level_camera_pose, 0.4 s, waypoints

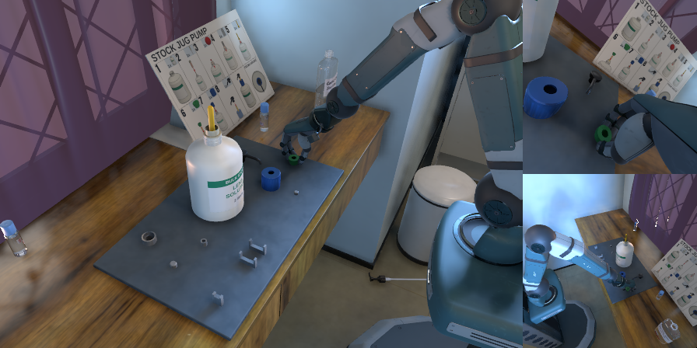R 95 688 931, 0 100 0, -69 0 72, 18, tips 15 31 124, 25 67 125, 6 61 124. Base. Camera 721, 0 63 78, 100 0 0
R524672483500600500431500572018t500500500i500500500m500500500 B500500500

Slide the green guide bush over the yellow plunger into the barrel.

R505641467500600500419500558003t503522492i497484495m500492497
